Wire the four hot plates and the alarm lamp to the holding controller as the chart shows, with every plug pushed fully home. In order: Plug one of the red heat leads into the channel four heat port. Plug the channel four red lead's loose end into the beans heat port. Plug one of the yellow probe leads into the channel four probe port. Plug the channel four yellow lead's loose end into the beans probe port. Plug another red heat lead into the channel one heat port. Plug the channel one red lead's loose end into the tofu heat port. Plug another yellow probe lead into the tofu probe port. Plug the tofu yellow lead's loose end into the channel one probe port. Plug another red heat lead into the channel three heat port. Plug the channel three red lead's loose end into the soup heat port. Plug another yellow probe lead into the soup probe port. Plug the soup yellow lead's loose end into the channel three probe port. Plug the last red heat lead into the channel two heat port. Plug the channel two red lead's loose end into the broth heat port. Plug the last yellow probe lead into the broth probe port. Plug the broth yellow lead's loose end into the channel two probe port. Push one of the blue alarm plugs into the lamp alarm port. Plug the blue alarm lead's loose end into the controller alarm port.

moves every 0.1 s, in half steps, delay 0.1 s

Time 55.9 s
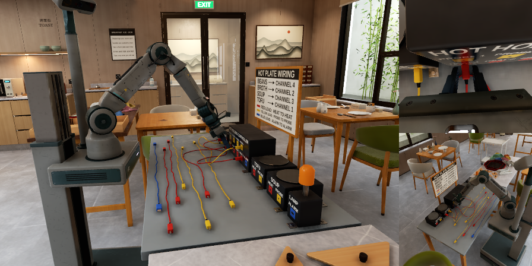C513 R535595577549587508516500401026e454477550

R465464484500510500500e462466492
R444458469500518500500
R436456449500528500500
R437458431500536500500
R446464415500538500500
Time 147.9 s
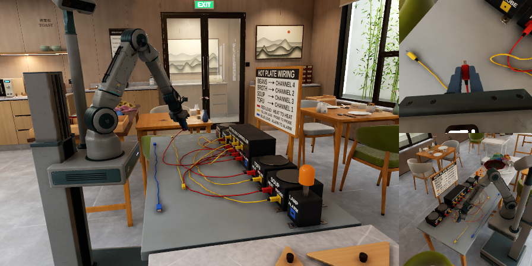C513 R480581626532587538576500435014e428464559

R560516555499540497500
R558518554501538498500
R558522554500538500500
R559526552500538500500
R557530551499540497500
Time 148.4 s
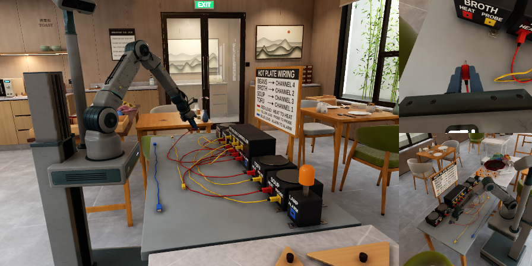C513 R495586641543587525550500413014e427477578

R557532549499538497500
R552534545501536498500
R552534538501534498500
R540532526501526498500
R530526517500514500500
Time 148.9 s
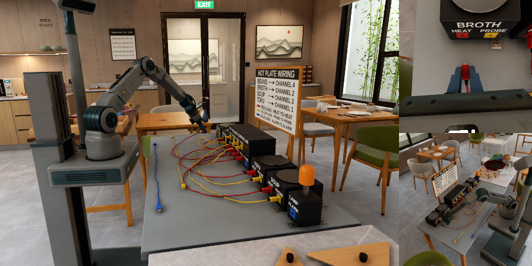C513 R508594652549587510519500402014e430496593

R517516506500506500500
hold
hold
hold
hold
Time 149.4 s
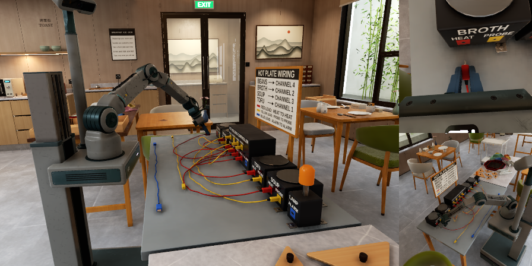C513 R511597654549587507515500401014e431500594

hold
R515498503499498502500
R531498503501498503500
R541500503501498503500
R538500503
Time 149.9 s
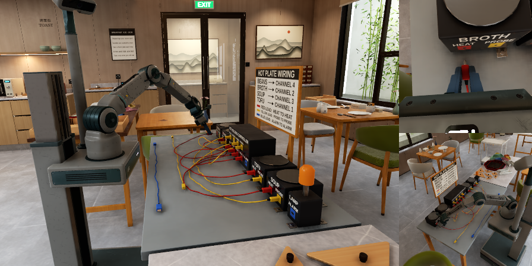C513 R516597654548587508516500401014e436502593

R530500505
R526500505
R521500501
R522500502
R521500504
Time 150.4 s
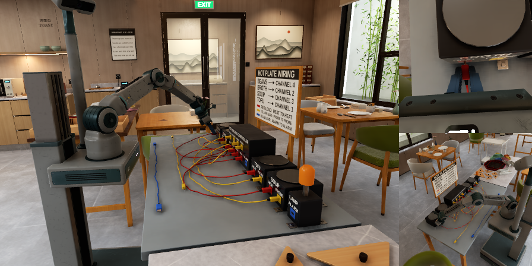C513 R521597655548588508516500401014e440506593

R524502504
R523502505
R515502503501498498500
hold
hold
R506502502
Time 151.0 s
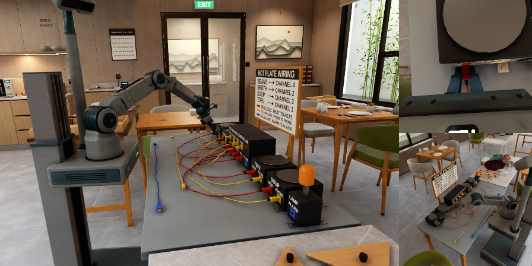C513 R523597655547588507517499401014e442508592

R497502501
R496500500
R498500499501500498512
hold
R497500501
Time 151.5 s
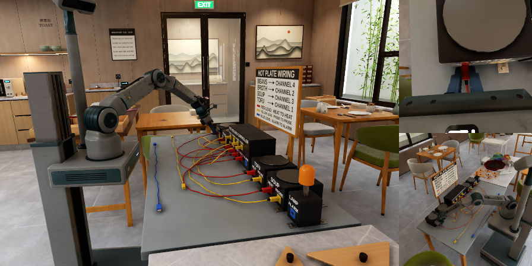C513 R523597655548587508517500401026e441506592

hold
R496498502
R494488498
R487474499500498500500
R475466498500488500500
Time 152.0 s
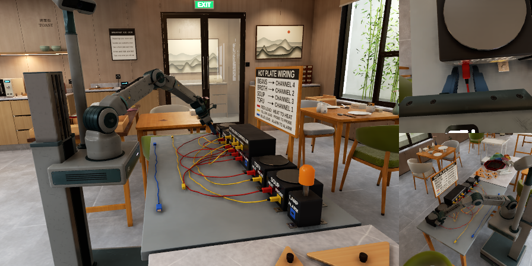C513 R522596655548587508517500401026e439504592

R462470499500478500500e489448476
R453474503500468500500
R448478502500464500500
R445482505500460500500
R442486505499460502497
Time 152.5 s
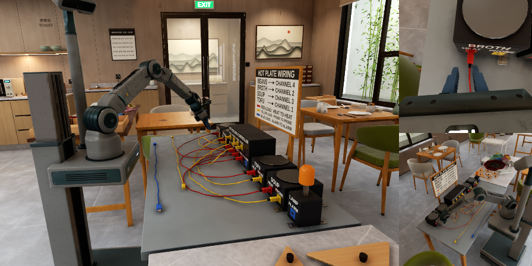C513 R511589656545587519540500408026e436491585

R441488507499460502500
R439490506500460500500
R439492506500460500500
R439492506502460501500
R439494506502460501500
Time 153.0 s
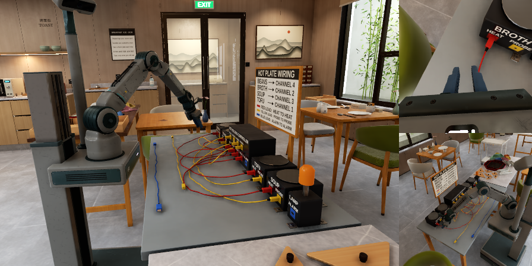C513 R497586657537587533567499426023e436483579

R439496506499460502500
R438496508499460502500
R439498506500460500500
R437498505502460501500
R436500506502460501500
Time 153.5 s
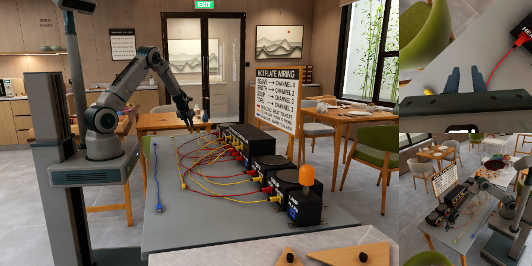C513 R481585659523587543588499453023e440478570

R437502505500460500500
R437504505500460500500
R437504505501460503500
R438506503501460503500
R440510504499460502500
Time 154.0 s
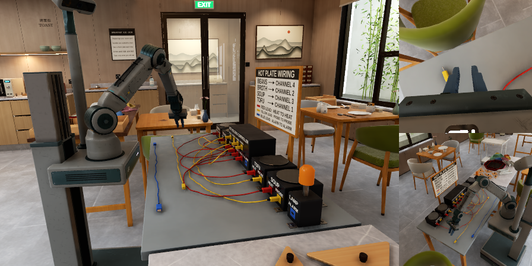C513 R464585660505587550600500491023e449480563

R443512504500464500500
R458518502500474500500
R473518501502482501500
R486512500
hold
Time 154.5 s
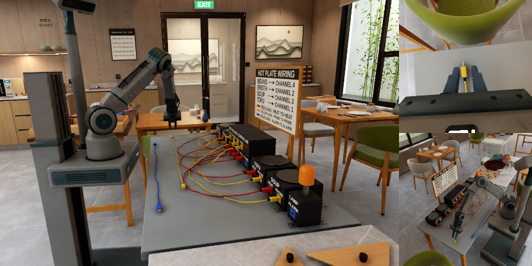C513 R453589661493586550599500515023e454484562

hold
R500500500
R502504501
R499518502
R497536501
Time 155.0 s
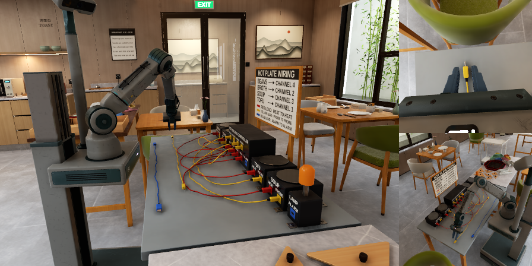C513 R453590661492586550599500515023e454485563

R497550501
R498552499500498500500
R500540500
R501526498
R500510500
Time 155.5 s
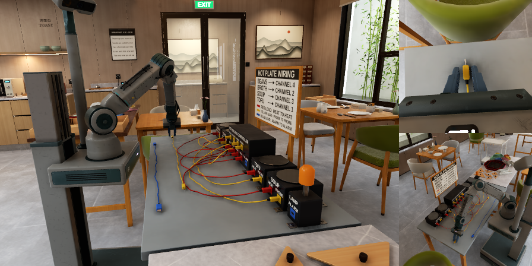C513 R452601661492586550599500516023e455490567

hold
hold
R500500500500500500477
hold
hold
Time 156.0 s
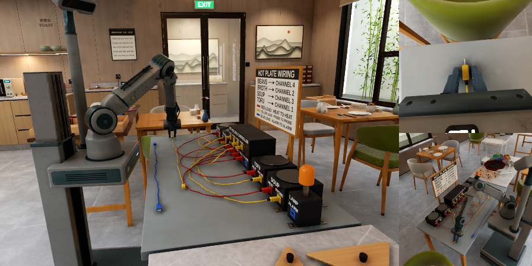C513 R452602661492586550599500516012e455490568

hold
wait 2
R503488499500504500500
R508474498500510500500
R518458498500522500500
R528448494500532500500
